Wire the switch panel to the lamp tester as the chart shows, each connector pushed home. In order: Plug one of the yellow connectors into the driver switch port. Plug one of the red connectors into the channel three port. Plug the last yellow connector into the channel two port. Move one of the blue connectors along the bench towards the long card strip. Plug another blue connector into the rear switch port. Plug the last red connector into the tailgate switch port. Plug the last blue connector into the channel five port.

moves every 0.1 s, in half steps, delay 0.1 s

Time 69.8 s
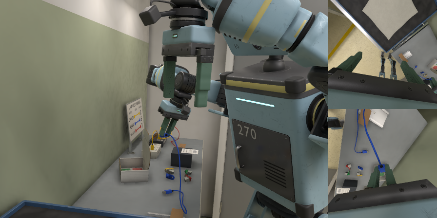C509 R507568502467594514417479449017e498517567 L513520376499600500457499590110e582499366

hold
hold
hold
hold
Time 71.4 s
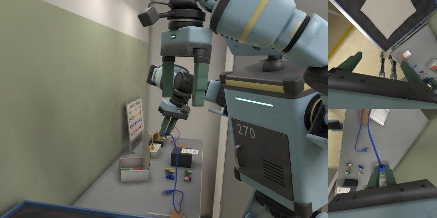C509 R507568507468594513416479450017e499517573 L512520381499600500458499591110e580499370

B492480492
B491477490
B490474489
R499500502 B488472488
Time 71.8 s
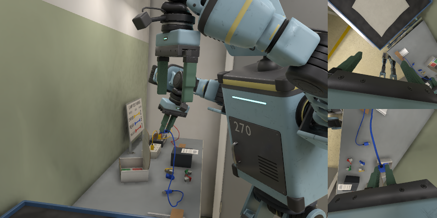C509 R507568521468594514415479452017e501517587 L508520395499600500461499592110e576499382

B487469487
B486467486
B486466486
B485464485
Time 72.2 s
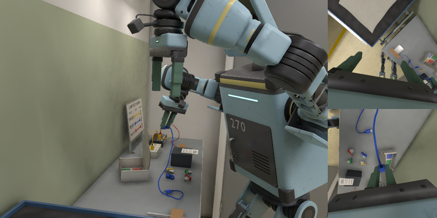C509 R508568541469594516413479456017e505517607 L504520415499600500465499594110e571499399

B485463484
B485462484
B485462484
B484462484
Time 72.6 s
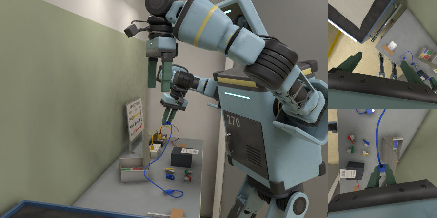C509 R510568564470594517411479460017e510517630 L499520438499600500470499595110e566499419

B484463484
B485463485
B485464485
B486465485
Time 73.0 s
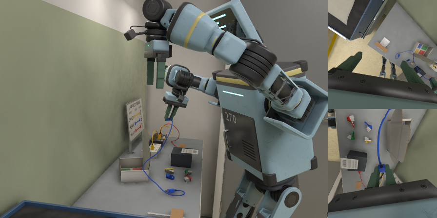C509 R513568586471594518409479464017e516517652 L497520461499600500474500597110e562499439

B487467486
B487469487
B488471488
B489474489
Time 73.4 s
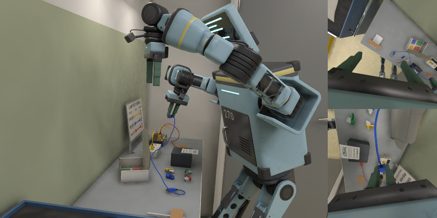C509 R517568605471594520408479468017e522517670 L495520480500600500478500598110e560499456

B491477490
B492480492
B493483493
B495487495
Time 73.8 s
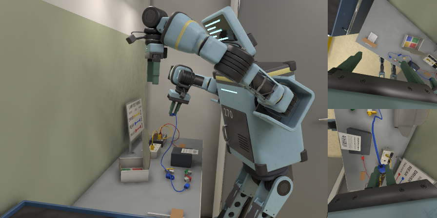C509 R519568617472594520407479470017e527517682 L494520493500600500481500598110e558499467

B496491496
B498494497
hold
hold
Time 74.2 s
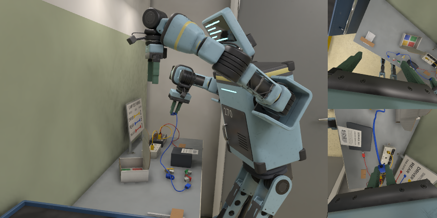C509 R520568621472594521407479471017e528517686 L494520498499600500482500598110e558499470

hold
hold
hold
hold
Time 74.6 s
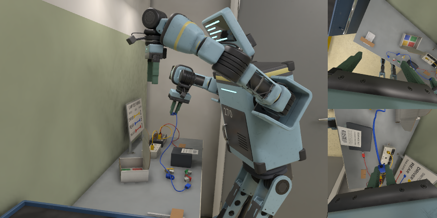C509 R520568621472594521407479471017e528517686 L494520497499600500482499598110e558499470

hold
hold
R484508518493502500500
R466516538483504501500
R456526550467506500500
